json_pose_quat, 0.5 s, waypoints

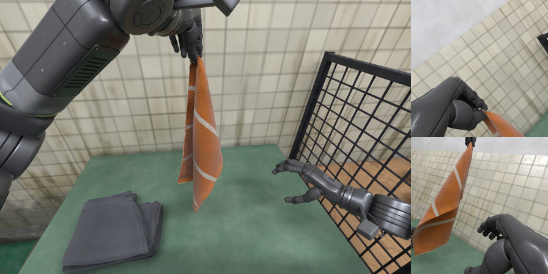R 407 -272 1089, 44 59 -68, 69 27 67, 70, tips 15 4 124, 21 89 125, 4 89 125, -13 90 122, -27 89 109. L 516 -33 1427, 54 -18 -82, -78 25 -57, 0, tips 13 -39 124, 22 -51 126, 3 -48 126, -12 -47 122, -27 -48 109. Base. Head -6 34. Camera 79 -12 1501, 82 -8 -57, -10 -99 0
{"right": {"position": [0.407, -0.272, 1.089], "rotation": [0.049, 0.456, 0.796, 0.396], "gripper": 0.070, "thumb": [0.015, 0.004, 0.124], "index": [0.021, 0.089, 0.125], "middle": [0.004, 0.089, 0.125], "ring": [-0.013, 0.090, 0.122], "little": [-0.027, 0.089, 0.109]}, "left": {"position": [0.516, -0.033, 1.427], "rotation": [0.175, -0.560, 0.772, -0.244], "gripper": 0.000, "thumb": [0.013, -0.039, 0.124], "index": [0.022, -0.051, 0.126], "middle": [0.003, -0.048, 0.126], "ring": [-0.012, -0.047, 0.122], "little": [-0.027, -0.048, 0.109]}, "base": [0.000, 0.000, 0.000], "head": [-0.101, 0.600]}

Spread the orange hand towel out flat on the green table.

{"right": {"position": [0.412, -0.266, 1.096], "rotation": [-0.029, 0.495, 0.758, 0.425], "gripper": 0.069, "thumb": [0.015, 0.005, 0.124], "index": [0.021, 0.090, 0.125], "middle": [0.004, 0.090, 0.125], "little": [-0.028, 0.091, 0.108]}, "left": {"position": [0.514, -0.028, 1.425], "rotation": [0.150, -0.476, 0.827, -0.259], "thumb": [0.021, -0.078, 0.102], "index": [0.018, -0.026, 0.114], "middle": [0.006, -0.037, 0.119]}, "head": [-0.101, 0.602]}
